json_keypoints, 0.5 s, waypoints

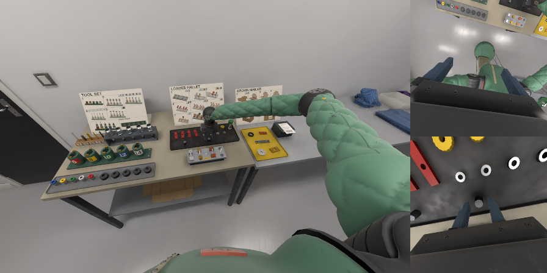R 808 -160 37, 0 0 -100, 1 -100 0, 40. L 420 263 870, 0 0 -100, 0 -100 0, 110. Base. Head -10 45. Camera 143 -12 740, 69 -12 -71, -17 -98 0
{"right": {"points": [808.8, -160.2, 156.6, 808.1, -130.2, 36.6, 808.6, -190.3, 36.6]}, "left": {"points": [419.9, 264.0, 989.6, 420.0, 198.4, 869.9, 419.9, 328.4, 869.3]}, "base": [0.0, 0.0, 0.000], "head": [-0.175, 0.784]}

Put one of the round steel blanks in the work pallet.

{"right": {"points": [807.4, -159.9, 145.3, 807.1, -149.9, 25.3, 807.2, -170.0, 25.4]}, "left": {"points": [419.3, 263.5, 989.8, 419.4, 198.1, 870.1, 419.3, 328.1, 869.6]}}
